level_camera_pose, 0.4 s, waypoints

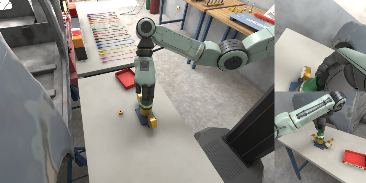R 44 480 436, 0 100 0, -5 0 -100, 33, tips 21 29 148, 30 81 150, 8 81 149, -13 52 68. Camera 642, 0 73 69, 100 0 0
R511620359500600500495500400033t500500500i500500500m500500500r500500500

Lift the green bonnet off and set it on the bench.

R511619359500600500504500400018t499520495i499488497m500491496r500500499
